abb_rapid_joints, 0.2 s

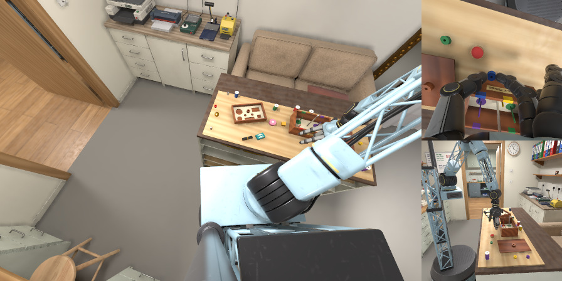R joints 62 45 7 116 -15 19 -123, 382 -479 89, 0 -1 -100, 17 99 -1, 16, tips 0 -21 176, 30 114 166, 0 18 179, -30 114 166. Torso joints 662. Camera 1 200 952, 43 -2 -90, -5 -100 0
MoveAbsJ [61.7,44.9,6.8,116.0,-14.8,19.4,-123.2], vmax, fine, tool0;
g_MoveTo 15.8;
Set_thumb [0.0,-21.1,176.2];
Set_index [30.3,114.1,165.7];
Set_middle [0.0,18.1,178.8];
Set_ring [-30.3,114.1,165.7];
Set_torso [662.3];

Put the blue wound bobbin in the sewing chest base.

MoveAbsJ [59.0,39.8,4.3,115.5,-7.2,24.5,-111.0], vmax, fine, tool0;
g_MoveTo 0.9;
Set_thumb [0.0,-17.4,175.2];
Set_middle [0.0,12.7,177.2];
Set_ring [-30.3,114.1,165.8];
